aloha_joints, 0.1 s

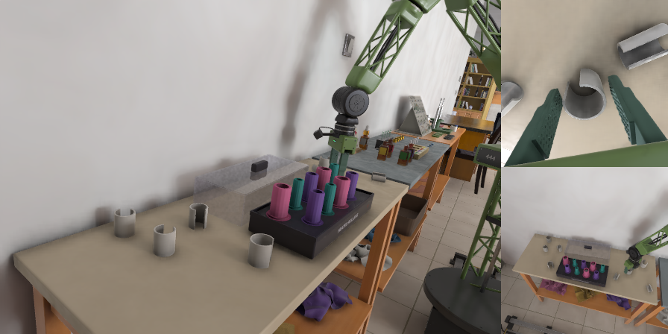R joints 9 49 107 0 24 3, 828 -123 23, 0 0 -100, -20 -98 0, 59. Torso joints 654. Base. Camera 1486 743 332, -36 -89 -29, -93 34 11
[0.159, 0.861, 1.873, -0.007, 0.411, 0.049, 0.56, 0.654, 0.000, 0.000, 0.000]

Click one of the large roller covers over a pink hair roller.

[0.159, 0.862, 1.874, -0.007, 0.408, 0.049, 0.56, 0.654, 0.000, 0.000, 0.000]
